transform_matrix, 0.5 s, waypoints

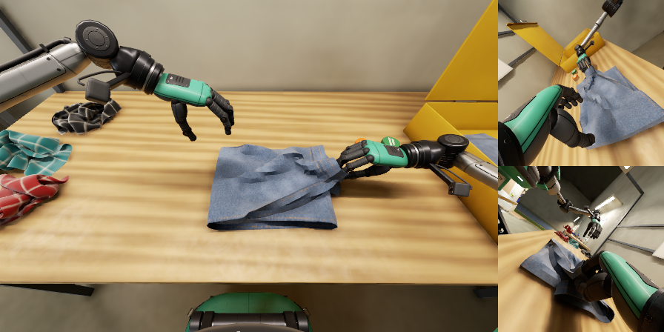R 434 -252 885, 3 63 -78, 6 78 63, 0, tips 17 45 121, 21 60 125, 4 59 124, -12 55 121, -28 58 109. L 470 90 1002, 2 -21 -98, -9 97 -21, 69, tips 15 -5 125, 21 -89 125, 4 -89 126, -13 -90 122, -27 -91 109. Base. Head 0 42. Camera 146 0 1272, 64 0 -77, 0 -100 0
right matrix: -0.998 0.061 0.027 0.434 0.065 0.776 0.627 -0.252 0.017 0.627 -0.779 0.885; gripper: 0.000; thumb: 0.017 0.045 0.121; index: 0.021 0.060 0.125; middle: 0.004 0.059 0.124; ring: -0.012 0.055 0.121; little: -0.028 0.058 0.109
left matrix: -0.996 -0.086 0.018 0.470 -0.088 0.974 -0.207 0.090 0.001 -0.208 -0.978 1.002; gripper: 0.069; thumb: 0.015 -0.005 0.125; index: 0.021 -0.089 0.125; middle: 0.004 -0.089 0.126; ring: -0.013 -0.090 0.122; little: -0.027 -0.091 0.109
base: 0.000 0.000 0.000
head: -0.001 0.732

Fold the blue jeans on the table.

right matrix: -1.000 0.016 -0.009 0.414 0.007 0.767 0.641 -0.249 0.018 0.641 -0.767 0.882; thumb: 0.017 0.052 0.118; index: 0.021 0.052 0.122; middle: 0.004 0.057 0.123; ring: -0.013 0.056 0.122; little: -0.027 0.058 0.109
left matrix: -0.996 -0.086 0.018 0.470 -0.088 0.974 -0.207 0.090 0.000 -0.208 -0.978 1.002; gripper: 0.070
